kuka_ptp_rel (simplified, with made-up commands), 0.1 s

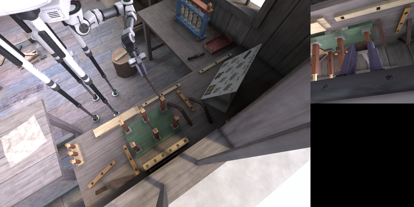R joints -32 84 90 133 -62 -60 -37, 578 -334 199, 22 -61 -76, 94 35 0, 21. Torso joints 667. Base. Camera 586 -932 956, 3 43 -90, 98 -19 -6

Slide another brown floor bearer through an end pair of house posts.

PTP_REL {A1 -0.16, A2 -1.94, A3 3.03, A4 -0.73, A5 3.46, A6 1.11, A7 0.04}
GRIP(0.0)
SET_torso({t1 0.8})
